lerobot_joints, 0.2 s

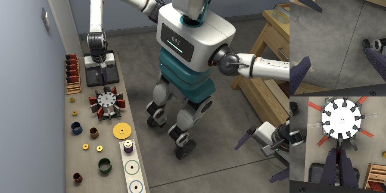R joints 127 29 -129 101 -60 69 170, 456 -155 1001, 0 0 -100, 91 -42 0, 8. L joints 35 119 -25 100 116 -98 -3, 275 549 1127, 0 0 -100, 0 -100 0, 128. Torso joints 380. Base. Camera 739 494 1812, -39 -45 -80, -79 62 4
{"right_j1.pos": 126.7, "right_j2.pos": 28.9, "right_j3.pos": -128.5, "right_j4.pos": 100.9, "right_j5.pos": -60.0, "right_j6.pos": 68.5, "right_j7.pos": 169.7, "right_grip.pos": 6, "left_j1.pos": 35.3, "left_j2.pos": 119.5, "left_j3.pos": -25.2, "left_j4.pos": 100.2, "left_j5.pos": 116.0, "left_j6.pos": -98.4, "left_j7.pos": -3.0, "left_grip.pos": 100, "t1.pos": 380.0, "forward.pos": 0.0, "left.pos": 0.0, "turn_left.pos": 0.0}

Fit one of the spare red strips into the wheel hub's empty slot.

{"right_j1.pos": 126.5, "right_j2.pos": 29.0, "right_j3.pos": -128.6, "right_j4.pos": 101.1, "right_j5.pos": -60.3, "right_j6.pos": 68.2, "right_j7.pos": 169.7, "right_grip.pos": 0, "left_j1.pos": 35.3, "left_j2.pos": 119.5, "left_j3.pos": -25.2, "left_j4.pos": 100.2, "left_j5.pos": 116.0, "left_j6.pos": -98.4, "left_j7.pos": -3.0, "left_grip.pos": 100, "t1.pos": 380.0, "forward.pos": 0.1, "left.pos": 0.0, "turn_left.pos": 0.0}
